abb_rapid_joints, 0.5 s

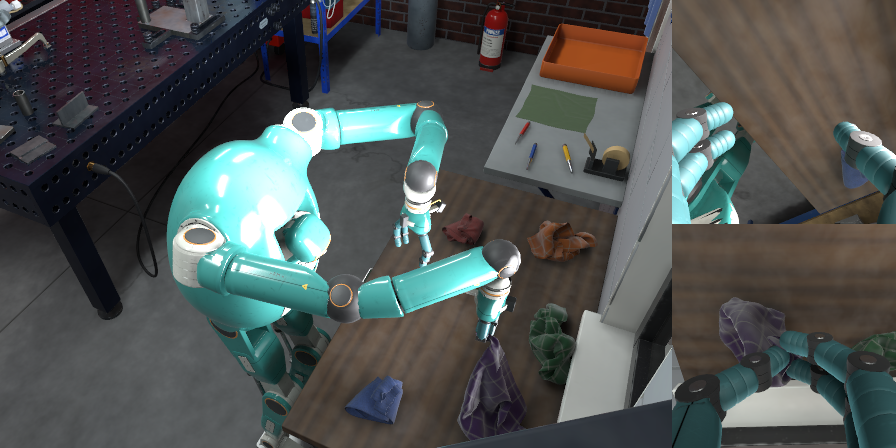R joints 93 19 -42 41 63 -106 -55, 601 -69 1035, 1 1 -100, 0 100 1, 0, tips 0 -5 142, 12 5 144, -12 8 145. L joints 82 55 -57 118 -85 96 43, 374 118 1008, -1 -6 -100, 80 -60 3, 75, tips 0 47 145, 12 -46 147, -12 -46 147. Torso joints 487. Base. Camera 658 -836 2078, -33 63 -70, 91 42 -4
T_ROB_R: MoveAbsJ [93.1,18.7,-41.7,40.7,63.2,-106.3,-54.9], vmax, fine, tool0;
T_ROB_R: g_MoveTo 0.0;
T_ROB_R: Set_thumb [0.0,-4.8,141.9];
T_ROB_R: Set_index [11.5,5.2,144.0];
T_ROB_R: Set_middle [-11.5,7.9,144.6];
T_ROB_L: MoveAbsJ [81.6,55.1,-57.4,117.8,-85.2,95.9,42.7], vmax, fine, tool0;
T_ROB_L: g_MoveTo 75.0;
T_ROB_L: Set_thumb [0.0,46.6,145.4];
T_ROB_L: Set_index [11.5,-45.6,147.0];
T_ROB_L: Set_middle [-11.5,-45.5,146.8];
Set_torso [486.7];
Set_base [0.0,0.0,0.0];

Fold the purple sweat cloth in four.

T_ROB_R: MoveAbsJ [94.0,22.2,-44.2,51.8,70.2,-110.7,-46.0], vmax, fine, tool0;
T_ROB_R: g_MoveTo 0.3;
T_ROB_R: Set_thumb [0.0,10.5,133.2];
T_ROB_R: Set_index [11.5,-6.1,138.5];
T_ROB_R: Set_middle [-11.5,-6.6,137.9];
T_ROB_L: MoveAbsJ [69.7,65.5,-51.6,115.4,-83.0,83.9,39.2], vmax, fine, tool0;
T_ROB_L: g_MoveTo 80.0;
T_ROB_L: Set_thumb [0.0,48.6,145.3];
T_ROB_L: Set_index [11.5,-48.0,146.8];
T_ROB_L: Set_middle [-11.5,-47.9,146.6];
Set_base [0.0,0.1,0.0];
